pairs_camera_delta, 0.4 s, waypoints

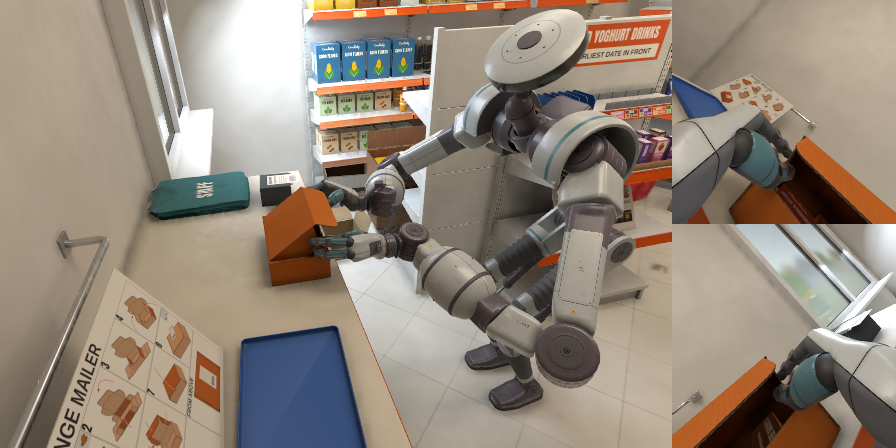R -89 -57 1267, -76 45 -47, -64 -60 47, 7, tips 25 46 154, 30 81 158, 6 68 155. L -42 51 1081, -95 -1 31, 30 -22 93, 6, tips 24 -44 153, 31 -76 158, 6 -65 153. Base. Camera 1509, -3 -86 -52

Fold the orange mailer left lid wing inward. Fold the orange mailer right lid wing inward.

R: position x=-2 y=+4 z=-1 rotation rx=+0.8 ry=-0.4 rz=-0.9 grip=+5 thumb thumb_x=-1 thumb_y=-4 thumb_z=+0 index index_x=+0 index_y=+1 index_z=-1 middle middle_x=+0 middle_y=+4 middle_z=+0 | L: position x=-3 y=+1 z=+3 rotation rx=-0.5 ry=+1.0 rz=-0.3 grip=+5 thumb thumb_x=-1 thumb_y=+4 thumb_z=+0 index index_x=+0 index_y=-1 index_z=-1 middle middle_x=+0 middle_y=-5 middle_z=+0 | base forward=+1 left=+0 turn_left=+0.0
